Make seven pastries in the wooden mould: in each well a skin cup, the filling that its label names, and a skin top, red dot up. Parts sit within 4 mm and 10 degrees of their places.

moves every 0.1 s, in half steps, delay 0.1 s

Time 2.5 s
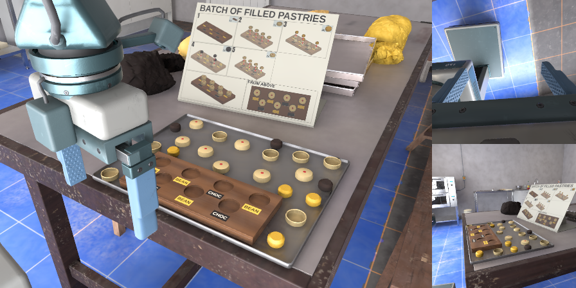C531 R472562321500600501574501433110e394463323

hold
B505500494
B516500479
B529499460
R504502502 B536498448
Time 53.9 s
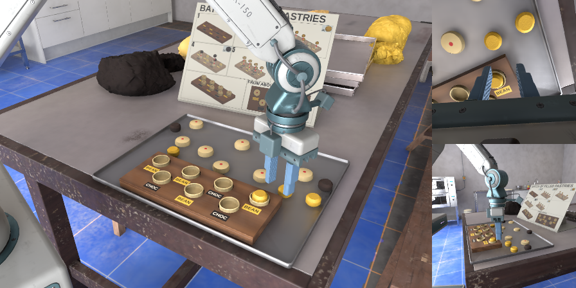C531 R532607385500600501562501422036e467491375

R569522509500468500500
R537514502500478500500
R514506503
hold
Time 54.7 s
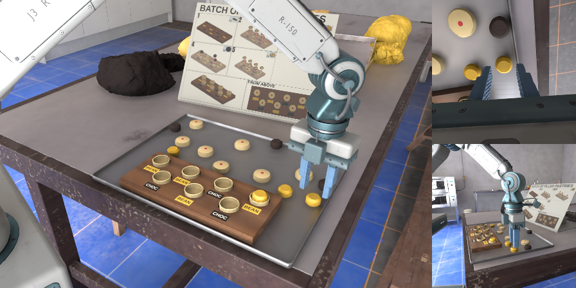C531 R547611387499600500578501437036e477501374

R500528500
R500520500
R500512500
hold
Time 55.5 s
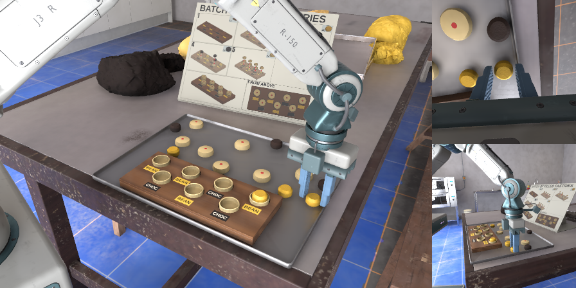C531 R547616387499600500578500437032e479504375

R498500499500500500497
hold
R500500500500500500497
hold
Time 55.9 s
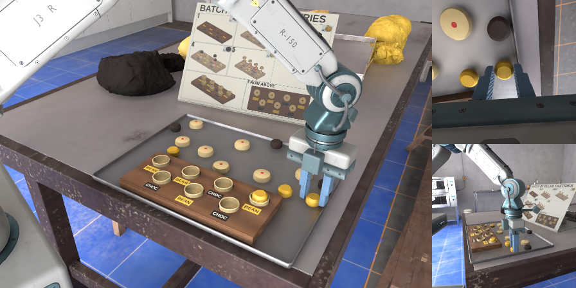C531 R547616386499600500578500437028e479504375

hold
R500496500
R500484500
R496468501
R470458500
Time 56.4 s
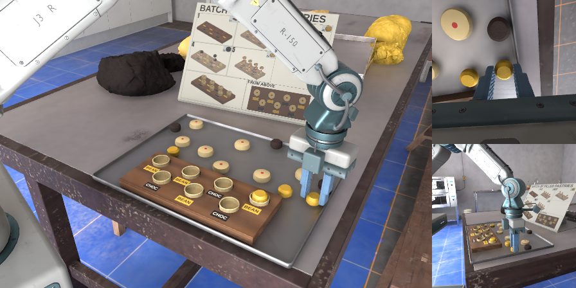C531 R547615387499600500578501437027e479504374

R442456503
R414460504
R401468506
R392478505
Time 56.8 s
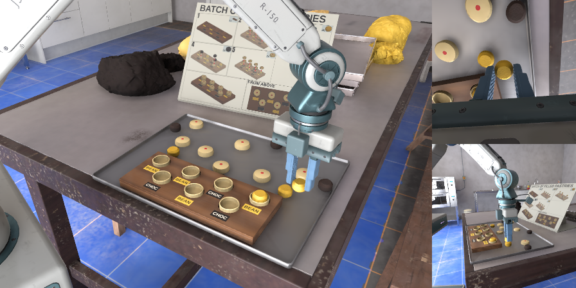C531 R537607387500600500577500437027e470494374

R388484506500500500500
R388490506
R388496506
R391502505
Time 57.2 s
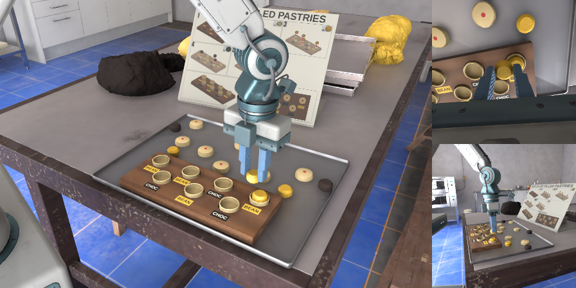C531 R515603389500600500577500437027e456482372

R392508505
R410514505
R433518504
R463512502
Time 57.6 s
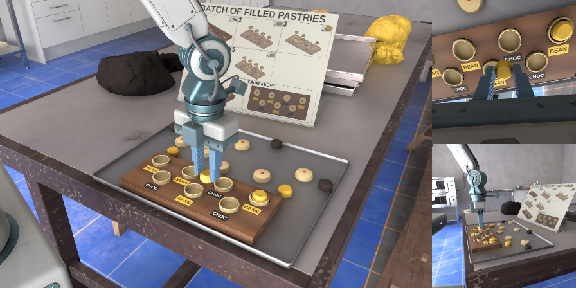C531 R494605390500600500577500437027e445476371

hold
hold
hold
hold
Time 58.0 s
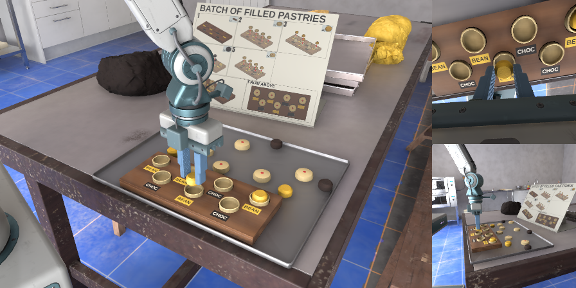C531 R489606391500600500577500437027e443475371

R501514498
R499526497
R499530497
R500522500
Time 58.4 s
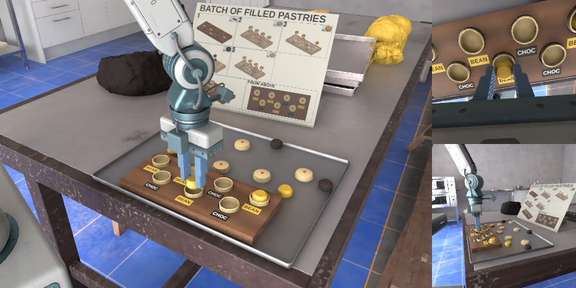C531 R489609390500600500577500437027e445476373

R500512500
R500506500500500500509
hold
R500498500
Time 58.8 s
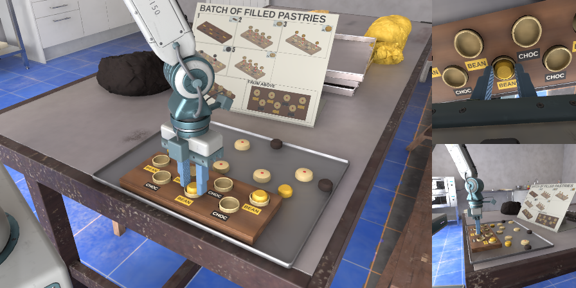C531 R489612391500600500577500437036e447478374

R500484500
R506470500
R531468502
R561478506
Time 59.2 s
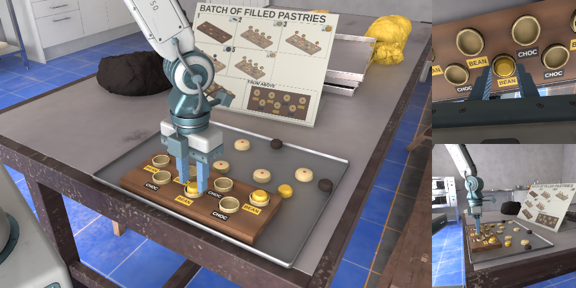C531 R489609390500600500577500437036e446477373

R588490507e535524514
R601496507
R607502509
R607508509
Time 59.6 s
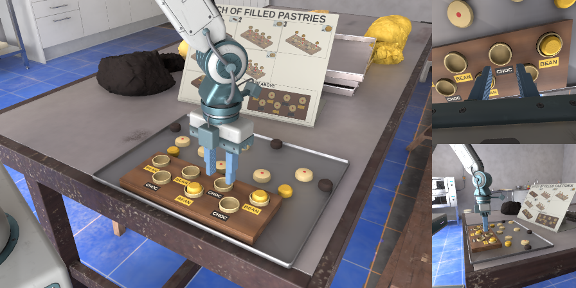C531 R505606392499600500577501437036e451480374

R605512509
R599516508
R584520508
R564520505
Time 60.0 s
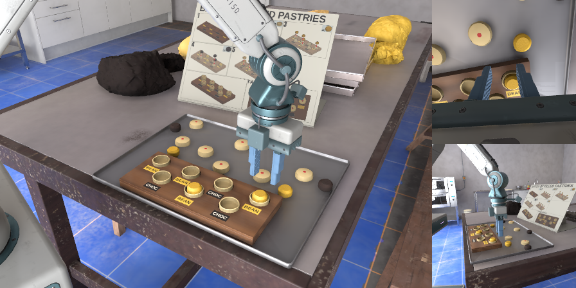C531 R526608393499600500577501437036e464490377

R535512503
R513504500
hold
hold
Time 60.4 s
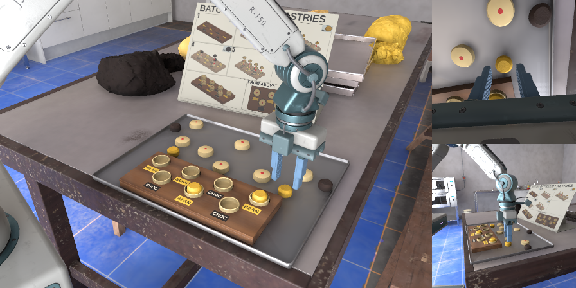C531 R535611393499600500578501437036e470496377

R500512500
R499524502
R500528500
R500520500
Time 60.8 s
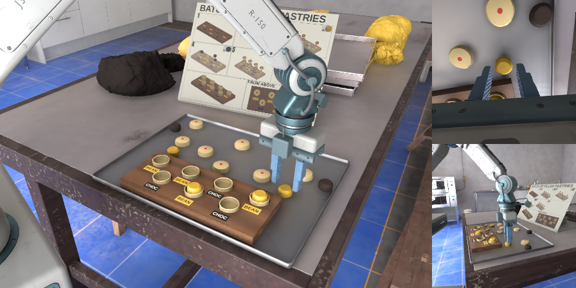C531 R535613393500600500577500437036e471497378

R500510500
hold
R500502500
R500502500500500500497
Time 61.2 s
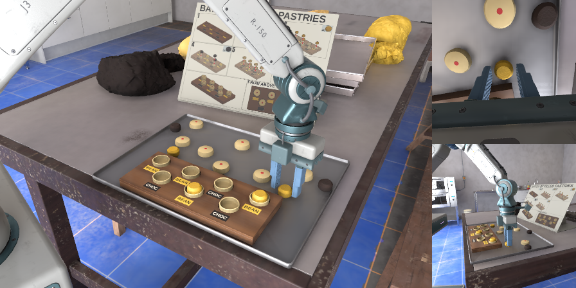C531 R535616393500600500577500437036e472498378

hold
R500500500500500500497
hold
R500498500500500500497
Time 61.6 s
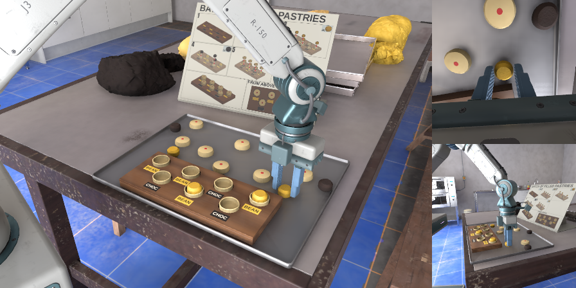C531 R535616393500600500577500437030e472498378

hold
R500496500
R500484500
R494470500
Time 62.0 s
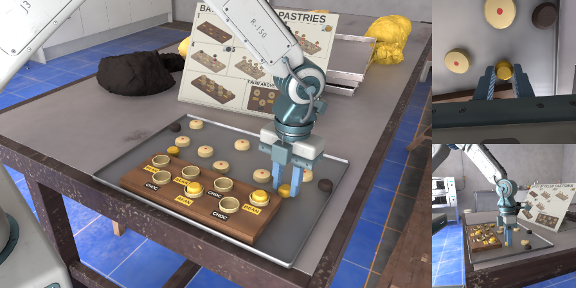C531 R535616394500600500577500437028e472498378

R470460507
R440460515
R412464523
R397472524
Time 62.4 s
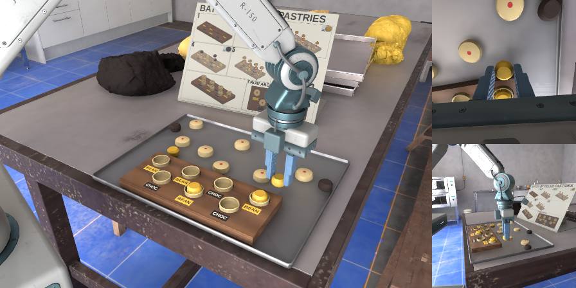C531 R529609395500600500577500437028e466492377

R388482525
R387488527
R387494527
R392500524
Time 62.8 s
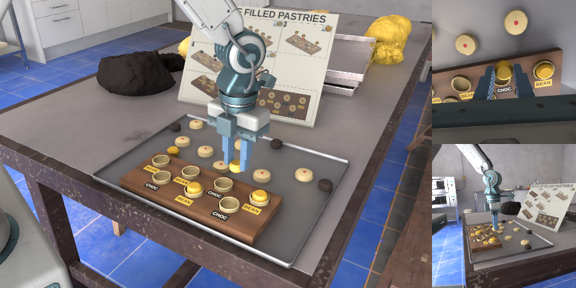C531 R508605401500600500577500437028e452482378

R408508521
R431512516
R461508510
hold
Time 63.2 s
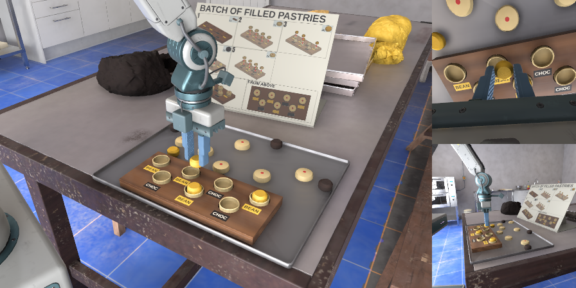C531 R489606405500600500577500437028e442478379

hold
hold
R500514500
R500526500
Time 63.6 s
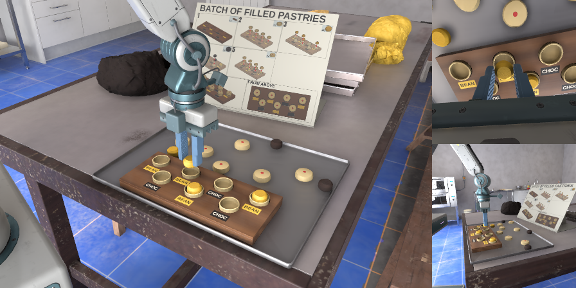C531 R487606406500600500577500437028e441478379

R501530498
R501522498
R501514498
R500506500500500500508
